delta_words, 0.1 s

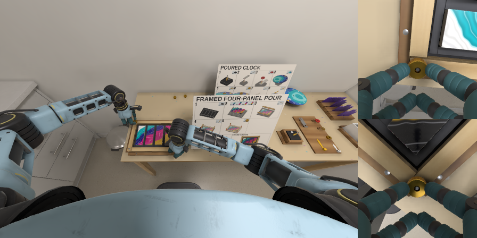R 1 605 194, 0 100 -1, 71 0 70, 15, tips 19 -16 131, 19 16 131, -19 6 128, -19 -6 128. L -282 605 373, 1 100 -1, 10 -1 -100, 15, tips 19 16 131, 19 -16 131, -19 -7 127, -19 5 127. Base. Head 0 57. Camera 647, 0 84 54, 100 0 0

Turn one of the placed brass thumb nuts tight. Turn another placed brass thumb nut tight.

R left 7 up 1 near 4 cw 22 close 15t500510496i500485494m500494497r500506497 L away 8 cw 24 close 15t500489496i500519492m500506497r500494497 B500500500 E501500
